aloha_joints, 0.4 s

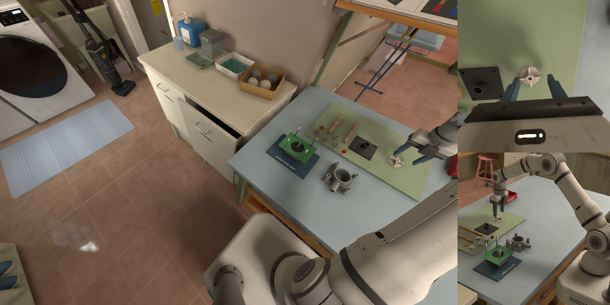R joints 8 44 77 -1 56 -9, 706 -89 57, 4 -2 -100, 2 -100 2, 57. Torso joints 489. Base. Camera -26 198 626, 38 37 -85, 69 -72 0
[0.133, 0.769, 1.347, -0.014, 0.979, -0.151, 0.52, 0.489, 0.000, 0.000, 0.000]

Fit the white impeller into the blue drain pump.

[0.123, 0.778, 1.343, 0.001, 1.018, -0.197, 0.52, 0.489, 0.000, 0.000, 0.000]
